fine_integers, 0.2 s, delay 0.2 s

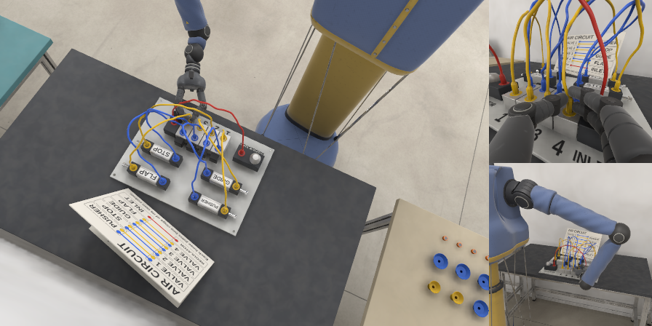R 534 -409 80, 86 50 -14, 50 -87 -1, 2, tips 0 -15 176, 15 5 178, -15 13 178. Base. Camera 977 -18 1251, -33 -9 -94, -53 84 10
53367,-40932,8042,-20751,-5449,-17899,170,0,-1520,17601,1517,453,17754,-1517,1346,17768,0,0,0

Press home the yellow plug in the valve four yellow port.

53446,-40884,7832,-20845,-5497,-17820,0,0,1232,16212,1517,-1596,16679,-1517,-845,16840,5,-3,-1
